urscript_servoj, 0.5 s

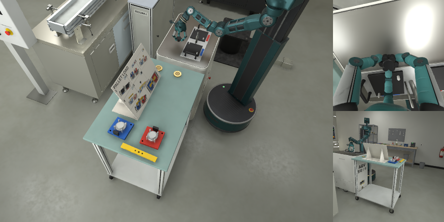R joints 64 49 65 32 -86 131, 390 -499 917, 2 -3 -100, -99 16 -2, 35, tips 0 -24 152, 22 13 151, -23 13 152. Torso joints 636. Base. Camera 1474 575 2128, -38 -40 -83, -77 63 5
servoj([1.1150, 0.8585, 1.1265, 0.5574, -1.5097, 2.2811])
rq_move(195)
set_thumb([0.000, -0.024, 0.152])
set_index([0.022, 0.013, 0.151])
set_middle([-0.023, 0.013, 0.152])
set_torso([0.636])
set_base([0.000, 0.000, 0.0000])

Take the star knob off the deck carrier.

servoj([1.1128, 0.8799, 1.0278, 0.5536, -1.4686, 2.2654])
rq_move(221)
set_thumb([0.000, -0.013, 0.148])
set_index([0.014, 0.004, 0.148])
set_middle([-0.014, 0.002, 0.147])
set_base([0.000, 0.000, 0.0001])
